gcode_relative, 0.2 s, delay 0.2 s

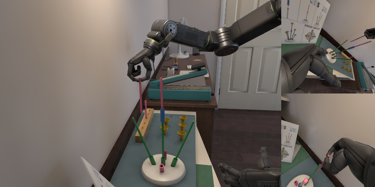R 588 -256 298, 5 35 -93, 100 3 6, 0, tips 15 29 90, 16 45 92, 5 38 54, -8 35 48, -18 34 44. L 397 49 191, -22 -96 -15, -88 13 45, 81, tips 13 10 103, 18 -89 104, 3 -90 105, -11 -90 102, -24 -88 86. Base. Camera 678 455 533, -12 -93 -36, -99 15 -5

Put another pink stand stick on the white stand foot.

T1 G91 G1 X-0.8 Y37.5 Z-18.2 A-3.8 B0.3 C3.1 S0.0
